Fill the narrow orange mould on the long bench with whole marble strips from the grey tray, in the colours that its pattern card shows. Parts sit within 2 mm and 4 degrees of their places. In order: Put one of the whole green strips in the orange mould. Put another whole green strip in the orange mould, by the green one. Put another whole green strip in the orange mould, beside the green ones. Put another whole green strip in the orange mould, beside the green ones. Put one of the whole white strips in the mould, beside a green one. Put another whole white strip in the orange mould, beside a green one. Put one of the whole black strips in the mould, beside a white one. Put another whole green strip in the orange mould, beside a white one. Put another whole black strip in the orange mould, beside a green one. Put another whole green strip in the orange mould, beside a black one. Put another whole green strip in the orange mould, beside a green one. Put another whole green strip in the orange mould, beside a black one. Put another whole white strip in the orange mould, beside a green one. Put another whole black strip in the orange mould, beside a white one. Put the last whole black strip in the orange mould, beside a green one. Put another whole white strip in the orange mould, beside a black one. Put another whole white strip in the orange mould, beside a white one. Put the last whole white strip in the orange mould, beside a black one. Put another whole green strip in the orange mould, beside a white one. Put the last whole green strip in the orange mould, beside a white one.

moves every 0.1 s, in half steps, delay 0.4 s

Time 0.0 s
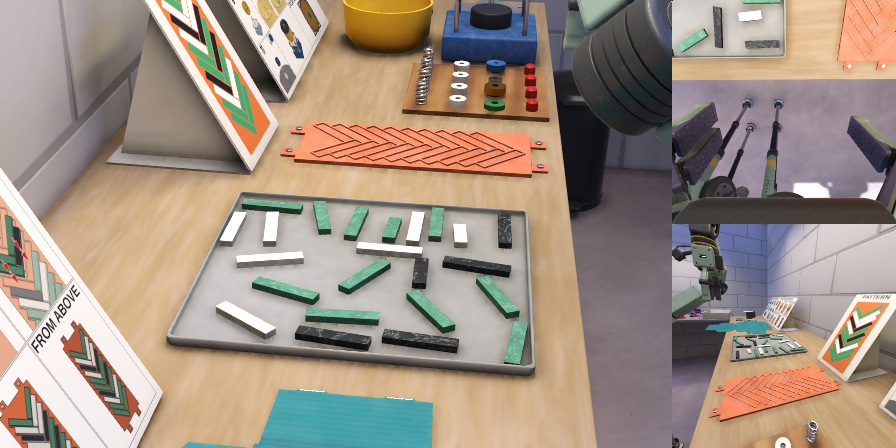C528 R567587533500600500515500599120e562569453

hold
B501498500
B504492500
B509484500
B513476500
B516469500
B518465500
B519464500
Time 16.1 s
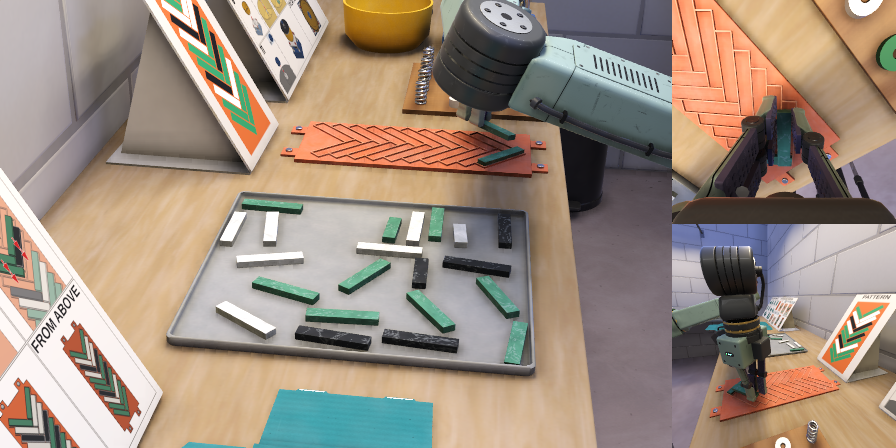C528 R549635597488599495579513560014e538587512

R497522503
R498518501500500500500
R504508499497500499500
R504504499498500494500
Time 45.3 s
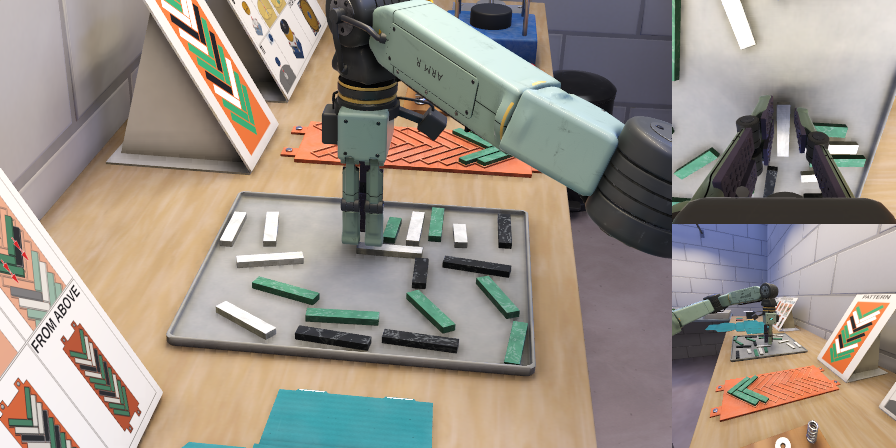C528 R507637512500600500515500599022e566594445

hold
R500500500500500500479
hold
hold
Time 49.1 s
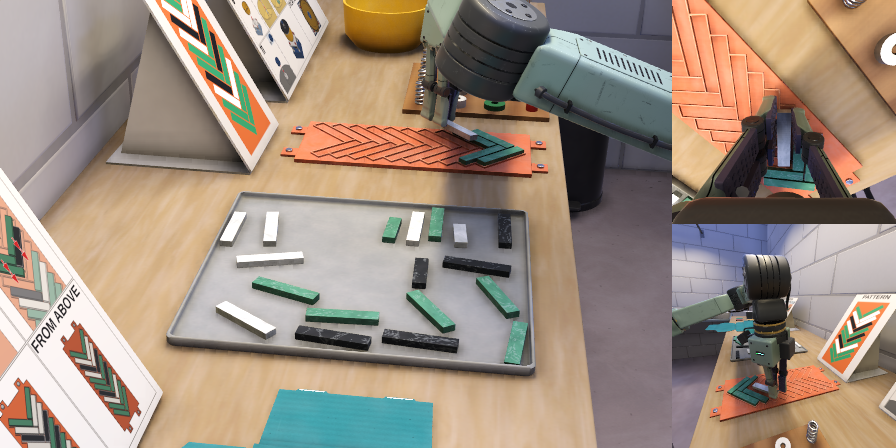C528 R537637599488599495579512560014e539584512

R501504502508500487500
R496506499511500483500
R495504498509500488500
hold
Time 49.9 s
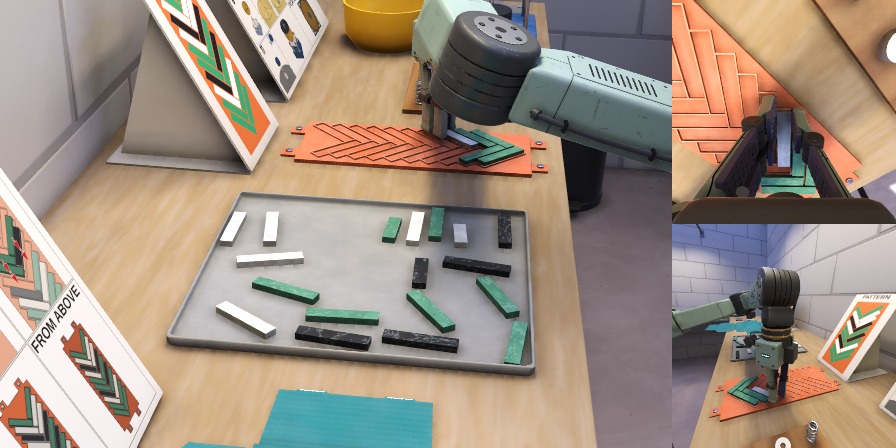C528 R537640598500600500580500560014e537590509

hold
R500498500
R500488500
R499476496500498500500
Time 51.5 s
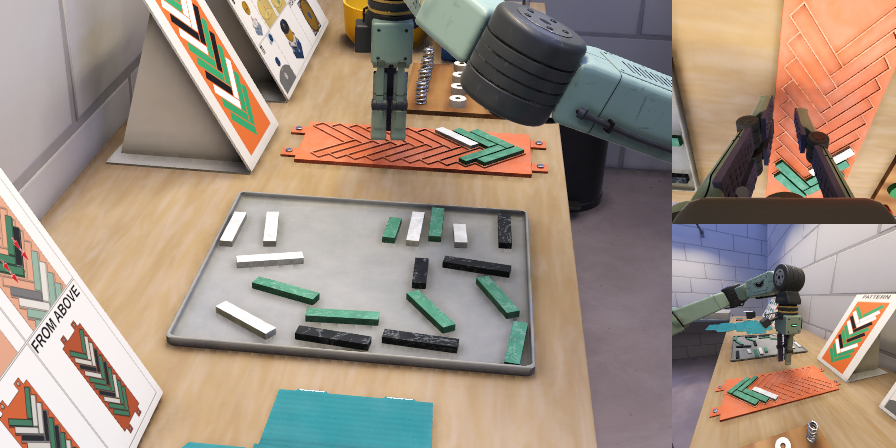C528 R515631572500600501494499600022e544581487

R427512413498406501500
R428514415498410501500
R442516432499426503500
R459516451499446503500
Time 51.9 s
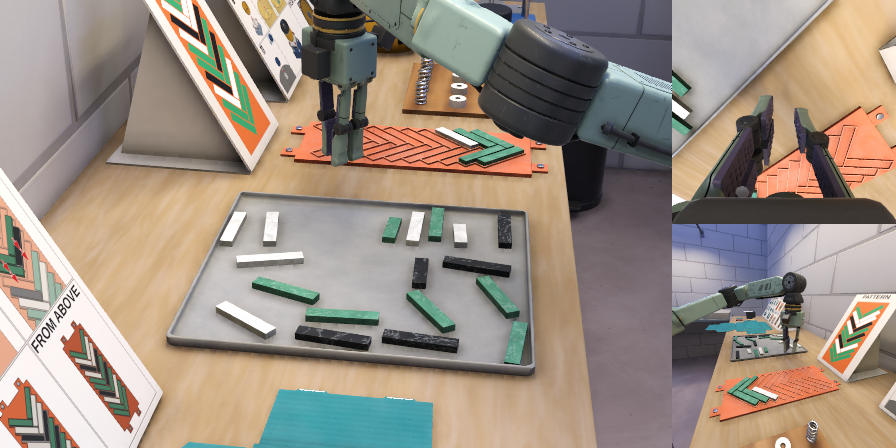C528 R498631553500600500429500571022e547582477

R479514476499472503500
R493512492
hold
hold
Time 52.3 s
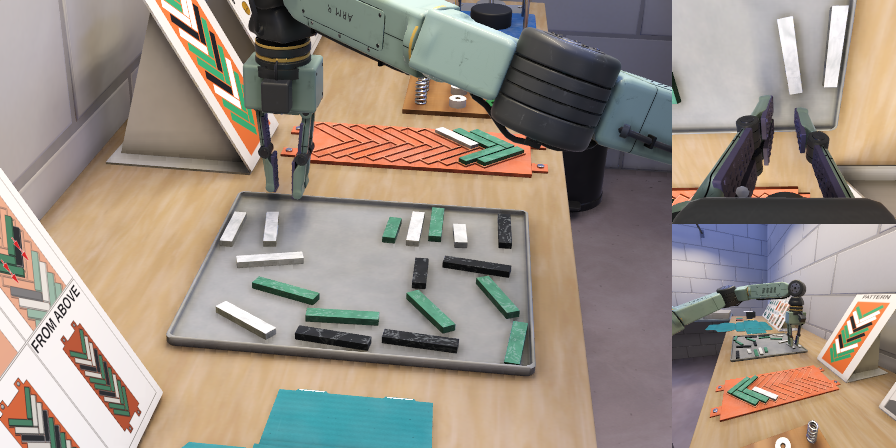C528 R483634535501600500401501512022e548583473

hold
R500510500
R502520499
R502520499
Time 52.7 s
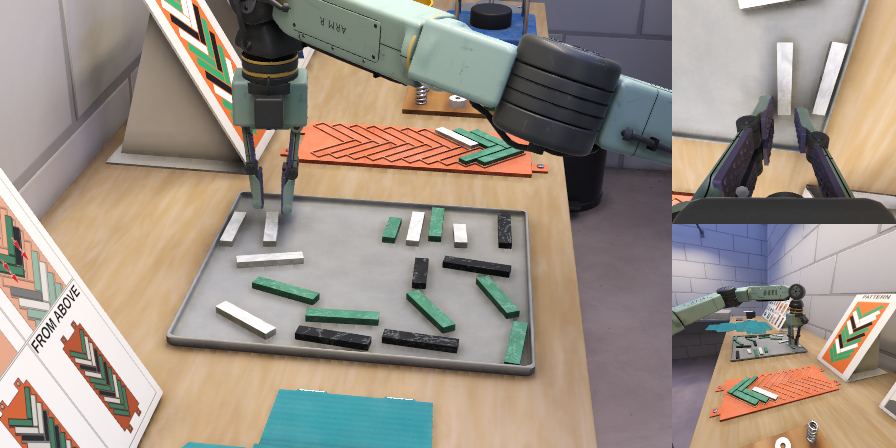C528 R480637532500600500400500499022e549583473

R501512502502502499500
hold
hold
R500500500500500500479
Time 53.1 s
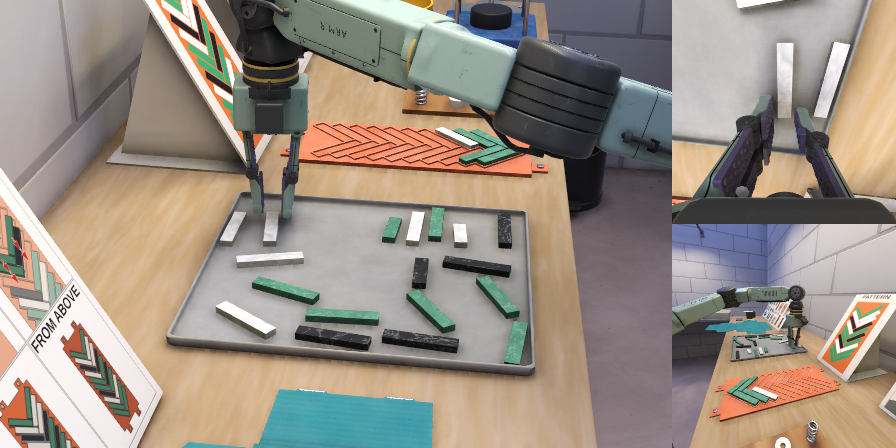C528 R480639531500600499400500500022e548584472

hold
hold
hold
hold
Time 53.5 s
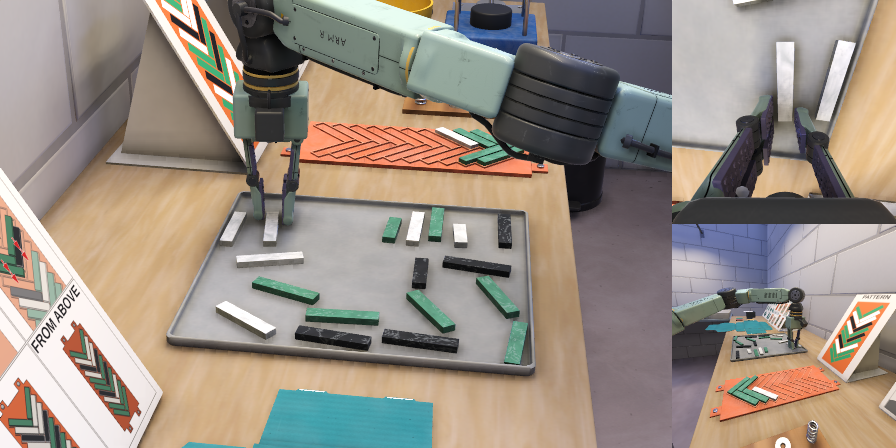C528 R480640532500600500400500500022e548585472

hold
hold
hold
R500482500
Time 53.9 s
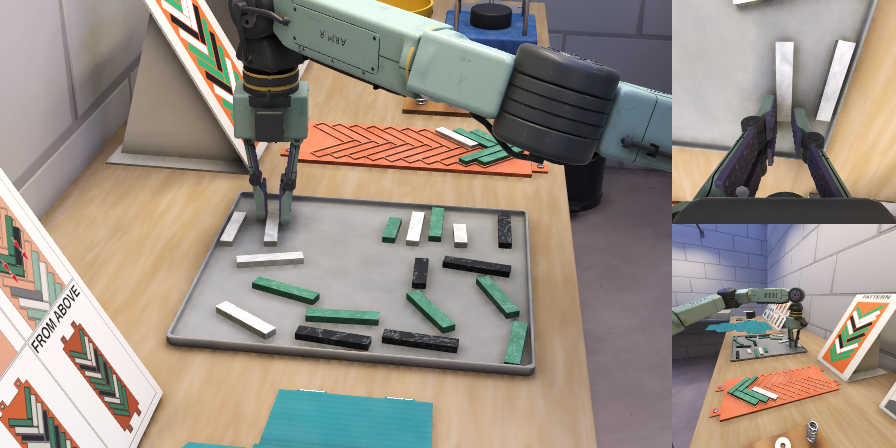C528 R480640532500600500400500500015e548585472

R503468501500496500500
R515468512499484498500
R529480522499468498500e503494501
R548486534501446497500e504498492
R562488544503430497500e507492491
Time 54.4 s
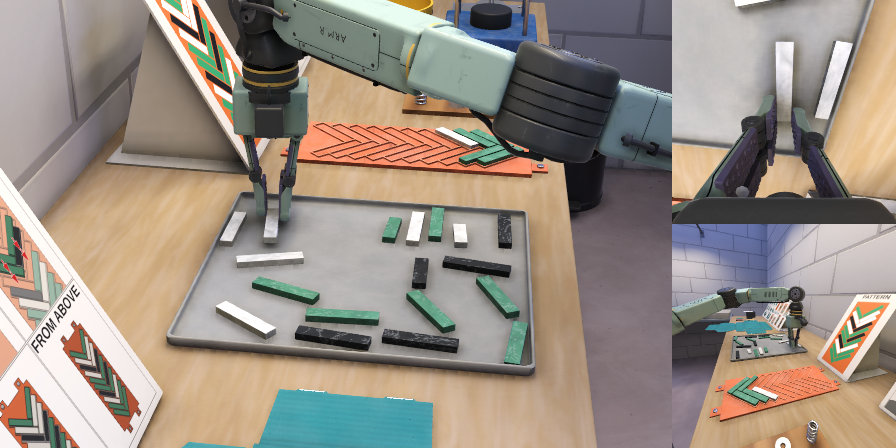C528 R480638531500600500400500500014e548585472

R570488554502422495500e506498492
R573490557504416494500e500510494
R573492555505416496500e502506493
R574496554506416498500e502504493
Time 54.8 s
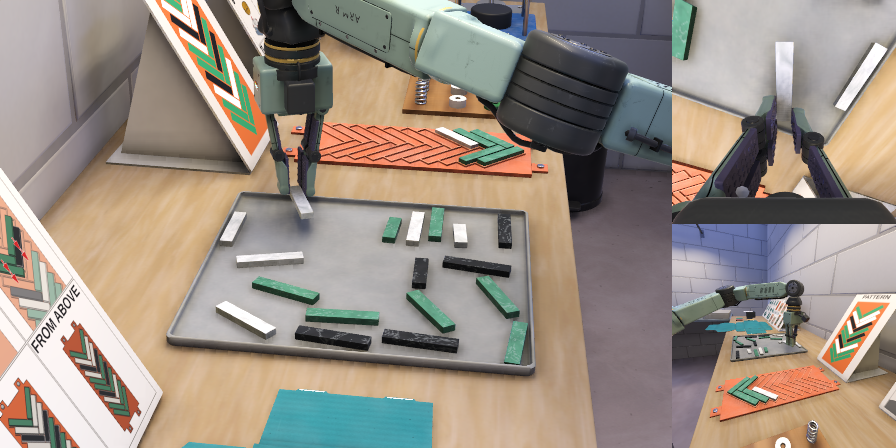C528 R489633537501600501405501469014e550582472

R573498555506418498500e499502498
R575500556506414498500e494512502
R575502556506414498500e491510510
R573506557506414500500e489504517
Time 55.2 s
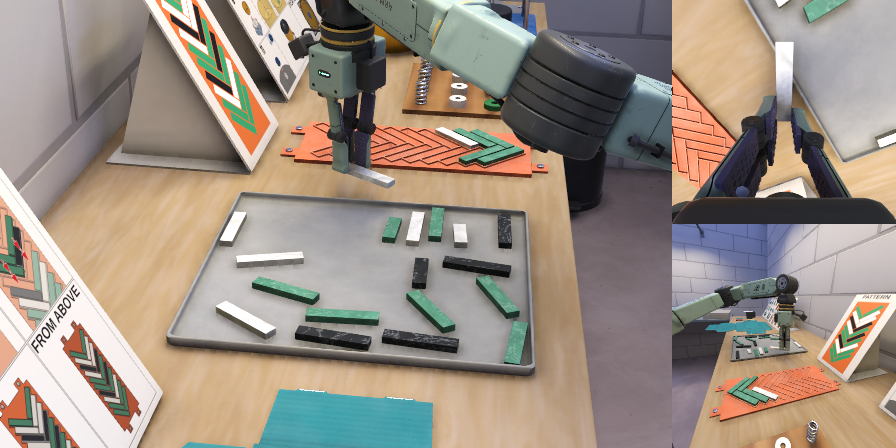C528 R505631550501600505441504419014e550582470

R573508555504414501500e483506525
R572510553504418501500e484500533
R558510543505434502500e482508534
R540512530503452501500e484510527
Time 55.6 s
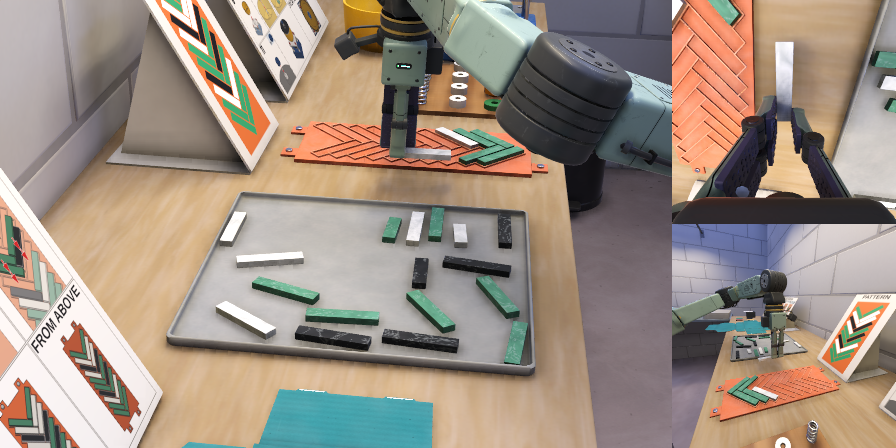C528 R521632562497600508501508400014e550584471

R521514518502472499500e491506516
R506510506e498502505
Re499504498
R499502498
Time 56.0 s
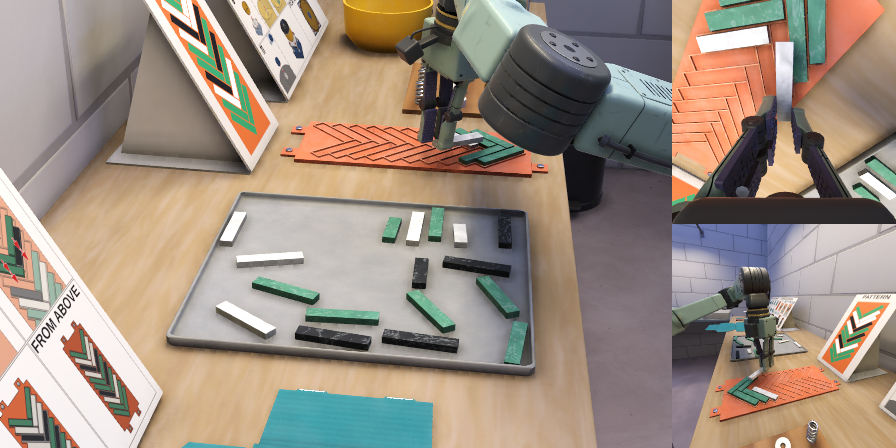C528 R535634572490599508552512416014e546584477

hold
hold
R497512499
R497522499500498500500
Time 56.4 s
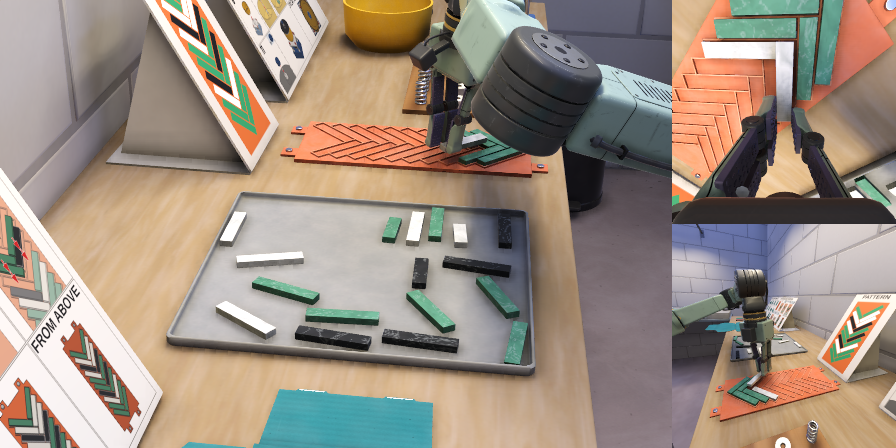C528 R537636573490599508559512420014e545585479

R503518501501498497500
R505506502
R504504501500500494500
R503504497497500491500
R499504498490500489500
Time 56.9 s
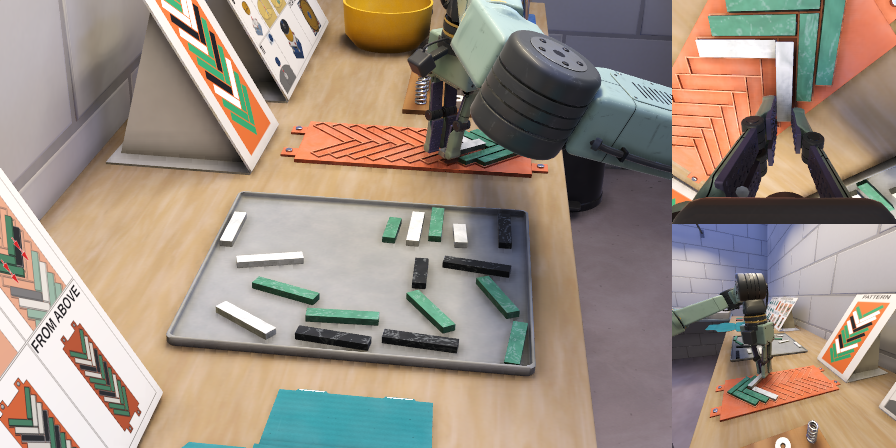C528 R536638573490599507559512420014e545586479

R497504503485500488500
R497502503489500493500
hold
hold
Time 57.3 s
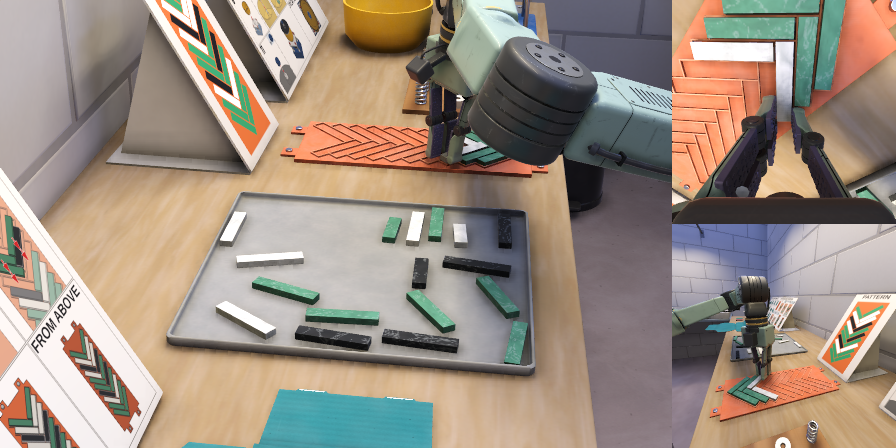C528 R537639573494600507560509421014e544587479

R500500500500500500510
R500500500500500500507
hold
hold
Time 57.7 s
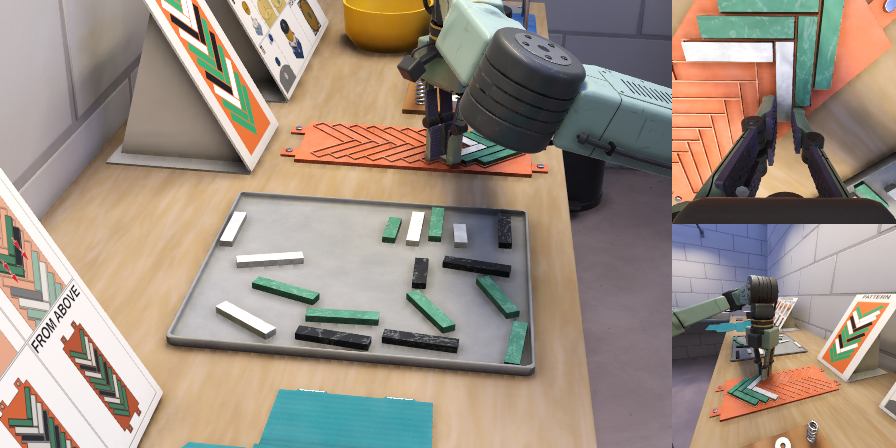C528 R537640574500600500560500420014e543587484

hold
R500488500
R499476496500502500500
R498472475500510500500
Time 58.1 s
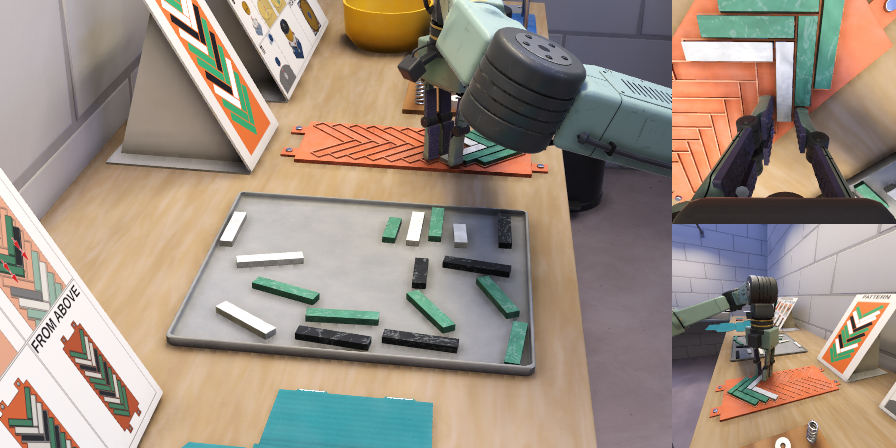C528 R537640574499600500560500420022e543586484

R495474449500520500500
R494478417499532498500
R492480393499542498500e533530408
R490484376500548500500e549528398
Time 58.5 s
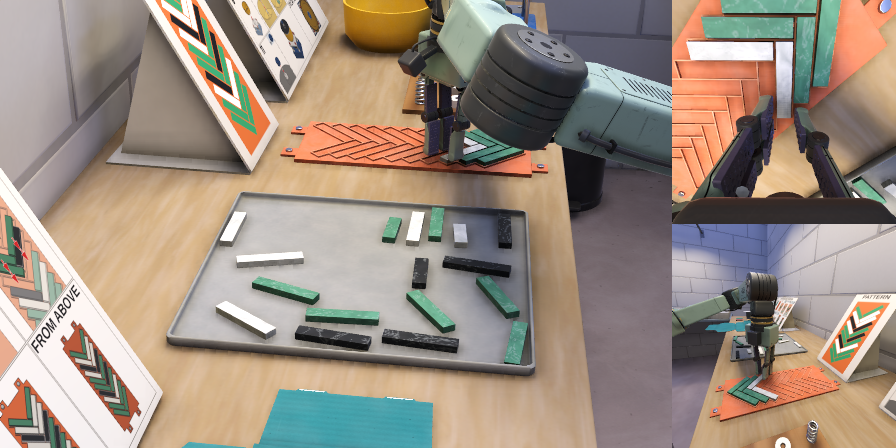C528 R536637573499600500560500420022e543585484

R489490372500550500500e567512396
R490496370497550499500e584498396
R491502372497550499500e586504408
R490510370497552499500e595502415
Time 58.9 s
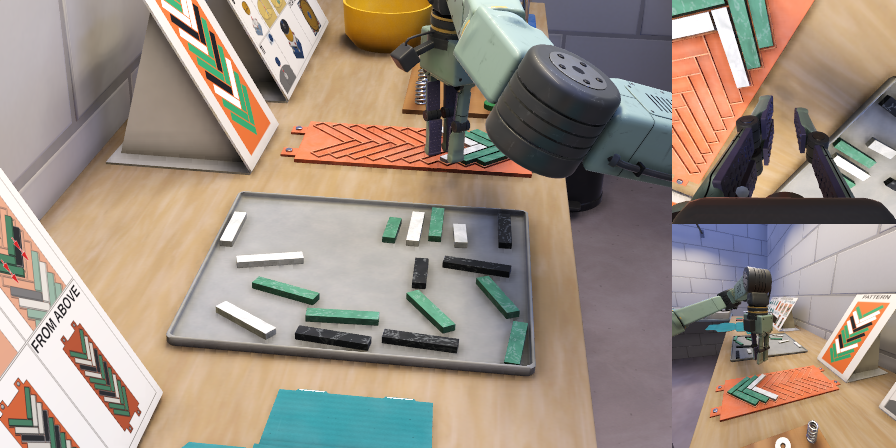C528 R535632556500600500540500408022e549588469

R492516376499548498500e600492429
R494518400499538498500e577504447
R493522426498530501500
R496520465498516501500
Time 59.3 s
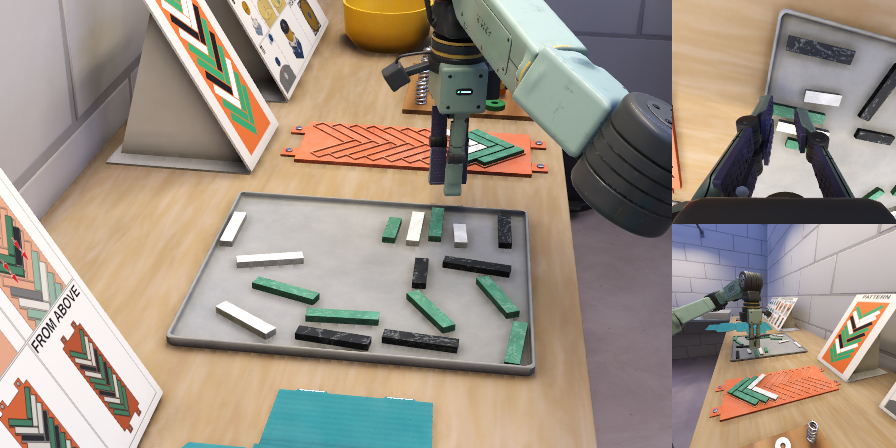C528 R533631528500600500503500400022e566591446

R499514490
hold
hold
R500500500
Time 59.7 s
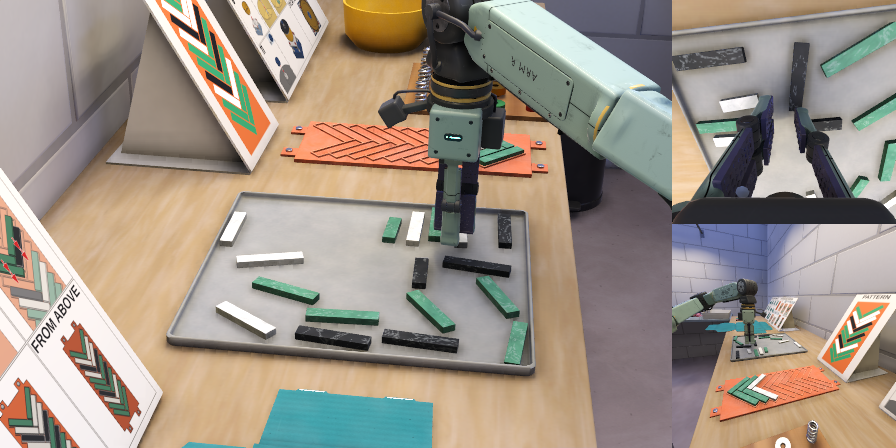C528 R531635506500600501474501404022e583593434

hold
R500502500
R500510500500502500500
R499518498
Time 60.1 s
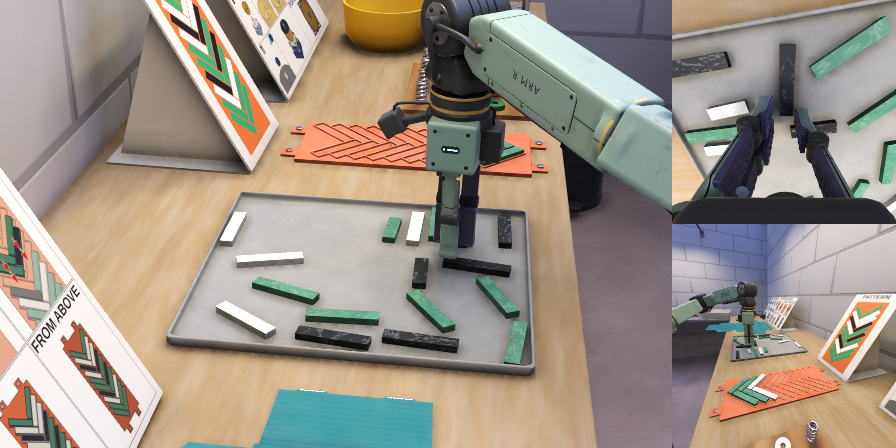C528 R531637505500600500471500404022e583594433

R499518498
R500512500
R502506499
hold
hold
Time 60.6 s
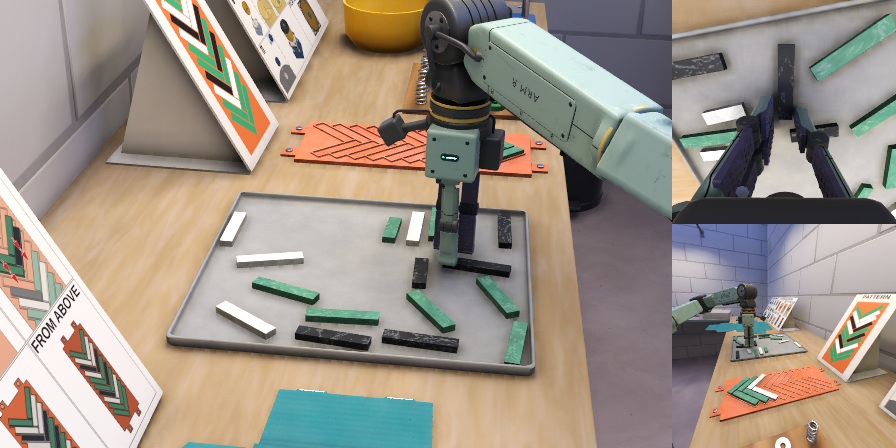C528 R531639505500600500471500404022e583595433

R500500500500500500479
hold
hold
hold
hold
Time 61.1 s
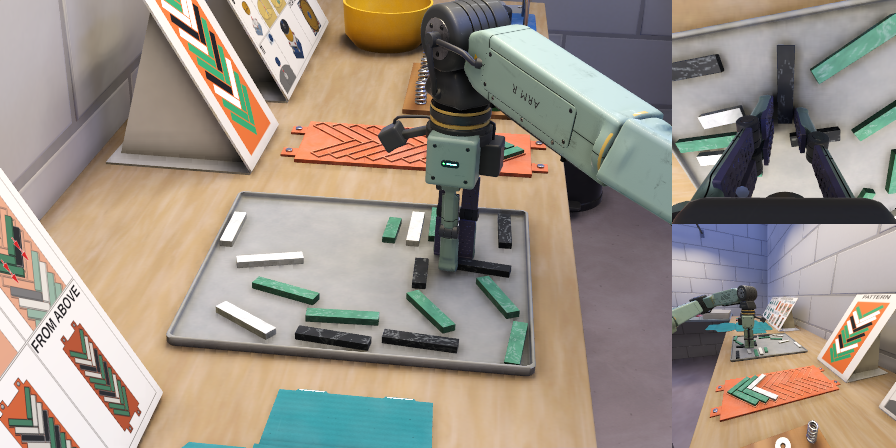C528 R531641504500600500471500404022e583596432

hold
hold
hold
R500482500
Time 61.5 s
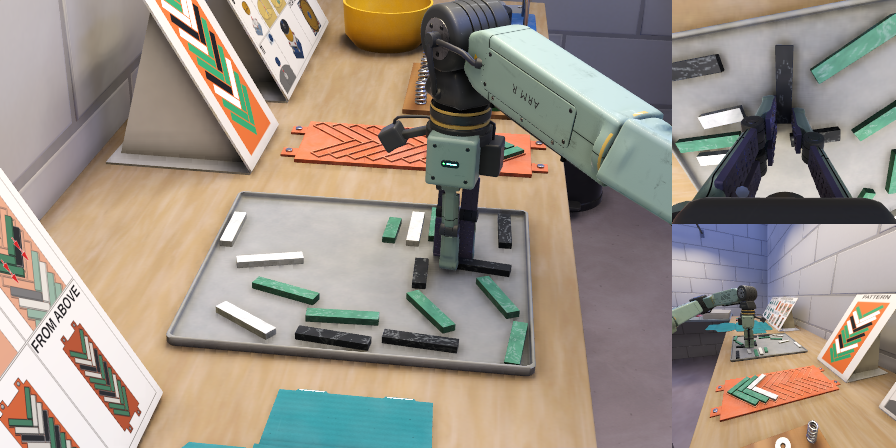C528 R531641504500600500471500404015e583596432

R499466504
R499468526500490500500
R499476551503480501500
R500482585504468501500
R499484611506458500500
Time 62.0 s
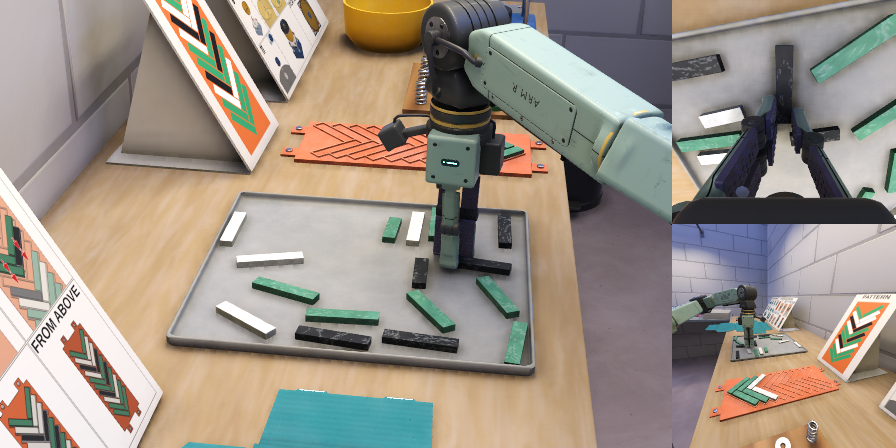C528 R531639504500600500471500404014e583595433

R498488626507452502500
R498492626508452504500e427484570
R499498630508450504500e415506579
R497504630508448504500e420508586
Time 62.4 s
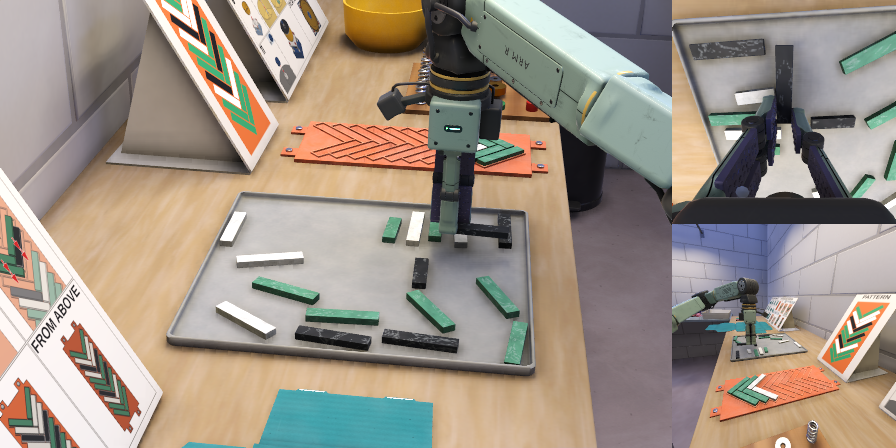C528 R531633515500600501485501401014e578588438

R497506630508448506500e423512595
R498508626506452506500e435508597
R499514604506460504500e450506588
R498516573506472504500e463524562
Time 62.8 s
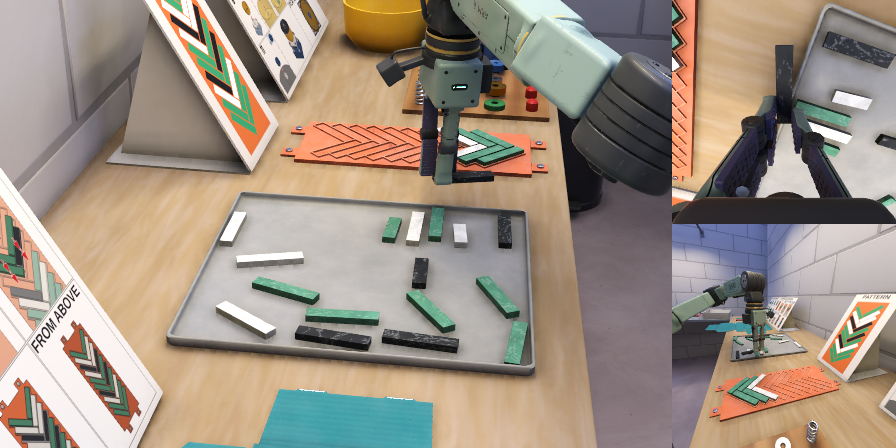C528 R531632543497600505521505402014e561582455

R499514539505484502500e476526534
R500512511
hold
R499502498
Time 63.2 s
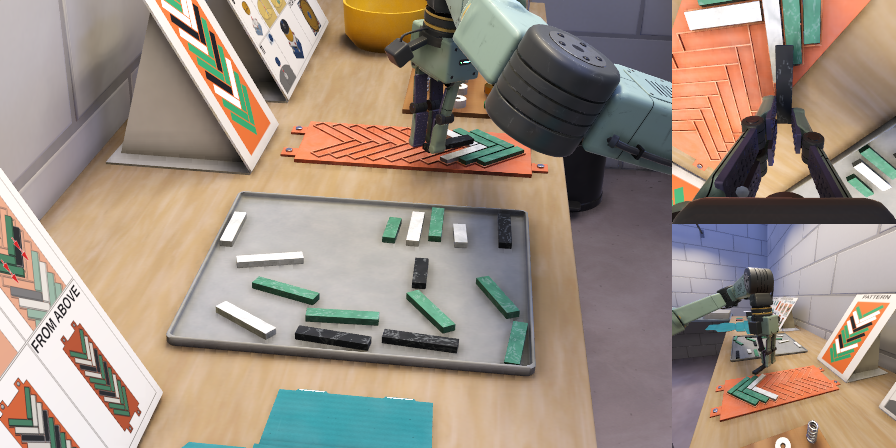C528 R531634569492599506554510416014e547583476

hold
hold
R500512500
R500522500
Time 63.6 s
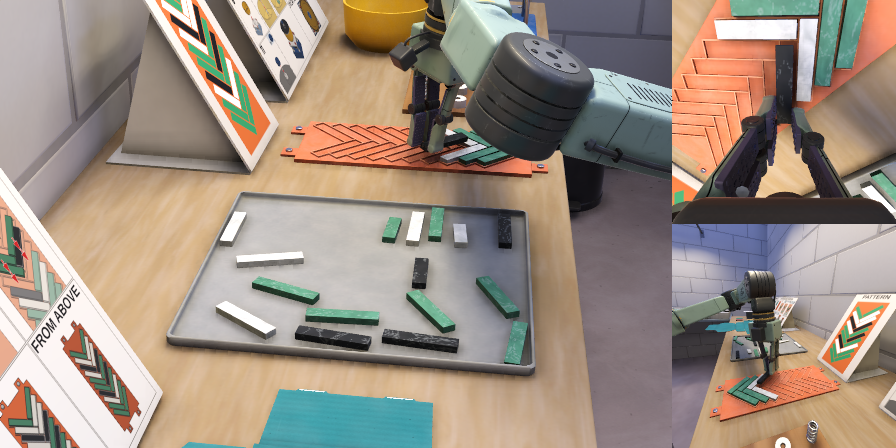C528 R531636574490599508559512420014e544587480

R501518502
R504508501501500497500
R506504498500500494500
R501504497495500491500
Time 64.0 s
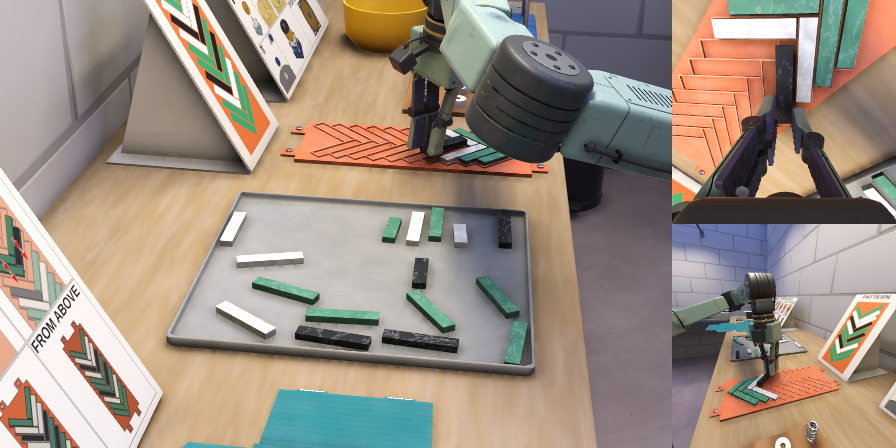C528 R531638574490599508559512420014e544587480

R497504499490500489500
R497504503485502488500
R496502501489500493500
hold
